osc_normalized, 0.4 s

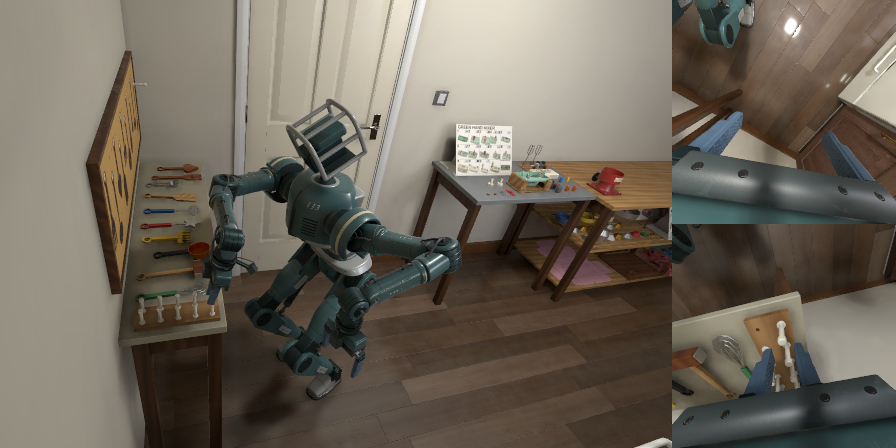R 515 110 90, 23 -10 -97, 38 93 -1, 28. L 317 471 57, 0 0 -100, 0 100 0, 110. Base. Camera 907 923 961, -61 -58 -54, -75 64 15

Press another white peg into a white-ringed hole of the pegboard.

[0.001, -0.002, -0.209, 0.000, 0.000, 0.000, 0.49, 0.000, 0.000, 0.000, 0.000, 0.000, 0.000, -1.00, 0.000, 0.000, 0.000]
